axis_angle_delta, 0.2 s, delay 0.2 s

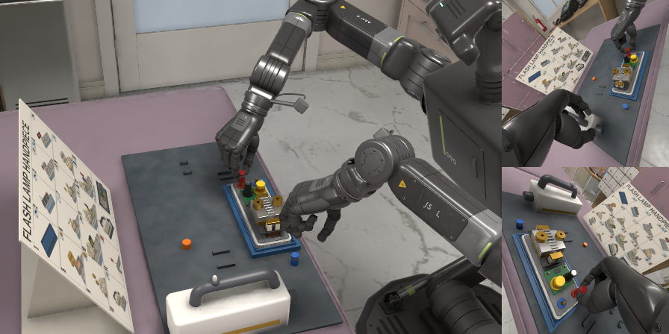R 539 -218 75, 1 2 -100, 87 50 2, 4, tips 15 32 124, 16 57 126, 7 45 63, -10 43 56, -22 41 51. L 522 107 180, 0 1 -100, -76 65 1, 25, tips 15 -27 124, 24 -67 125, 6 -67 125, -10 -40 66, -22 -39 59. Camera 922 867 950, -28 -75 -60, -94 33 3

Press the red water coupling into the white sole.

right position: 0.0 0.1 -0.5; gripper: 0.0; thumb: 0.2 1.7 -0.6; index: 0.3 -1.8 -0.7; middle: 0.0 0.0 0.0; ring: 0.0 0.0 0.0; little: 0.0 0.0 0.0
left position: 0.0 0.0 0.0; gripper: 2.5; thumb: 0.0 0.0 0.0; index: 0.0 0.0 0.0; middle: 0.0 0.0 0.0; ring: 0.0 0.0 0.0; little: 0.1 0.0 0.0
